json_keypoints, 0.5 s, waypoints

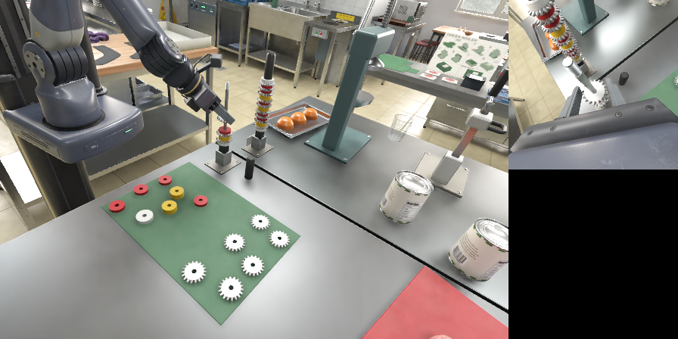R 494 162 166, 41 58 -70, 82 -57 0, 47. Base. Camera 859 -420 512, -32 73 -61, 87 48 11
{"arm": {"points": [445.1, 91.8, 250.1, 466.6, 180.6, 165.4, 521.4, 142.5, 165.7]}, "base": [0.0, 0.0, 0.000]}

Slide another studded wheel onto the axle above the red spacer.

{"arm": {"points": [445.7, 91.0, 222.0, 460.3, 184.0, 137.1, 527.8, 138.1, 137.6]}, "base": [-0.1, 0.0, 0.000]}
